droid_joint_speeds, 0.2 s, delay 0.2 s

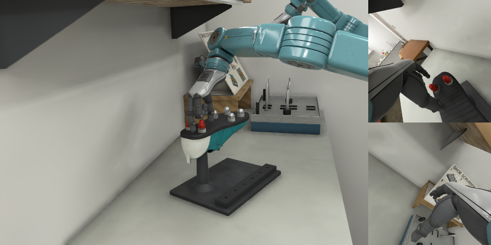R joints 118 42 -72 99 78 -98 55, 532 -196 353, 0 0 -100, 100 0 0, 96, tips 15 -12 123, 21 106 124, 4 106 125. L joints 122 35 -112 77 79 -106 119, 581 346 216, 0 0 -100, -9 -100 0, 52, tips 15 0 125, 15 -90 125, 6 -43 74. Torso joints 276. Base. Camera 197 1125 470, 47 -84 -28, -88 -48 -5

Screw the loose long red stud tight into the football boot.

[0.00, 0.00, 0.00, 0.00, 0.00, 0.00, 0.00, 0.00, 0.000, 0.000, 0.000, 0.000, 0.000, 0.000, 0.000, 0.000, 0.000, 0.00, 0.00, 0.00, 0.00, 0.00, 0.00, 0.00, 0.70, 0.000, -0.029, 0.000, 0.000, 0.036, 0.000, 0.000, 0.000, 0.000, 0.000, 0.000, 0.000, 0.00]
